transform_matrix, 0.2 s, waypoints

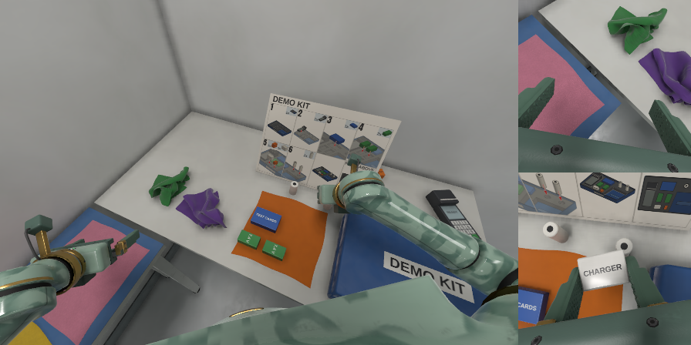R 386 -285 134, 49 -13 -86, -23 -97 2, 48. L 353 298 178, 67 1 -74, -1 -100 -2, 110. Base. Head -12 52. Camera 115 -15 650, 61 -12 -78, -20 -98 0
right matrix: 0.840 -0.234 0.489 0.386 -0.195 -0.972 -0.131 -0.285 0.506 0.015 -0.863 0.134; gripper: 0.048
left matrix: 0.744 -0.005 0.668 0.353 -0.015 -1.000 0.008 0.298 0.668 -0.016 -0.744 0.178; gripper: 0.110
base: 0.000 0.000 0.000
head: -0.201 0.900

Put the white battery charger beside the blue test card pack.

right matrix: 0.841 -0.226 0.491 0.404 -0.191 -0.974 -0.122 -0.247 0.506 0.009 -0.863 0.114; gripper: 0.046
left matrix: 0.738 -0.006 0.675 0.353 -0.013 -1.000 0.006 0.298 0.675 -0.014 -0.738 0.179
head: -0.194 0.900
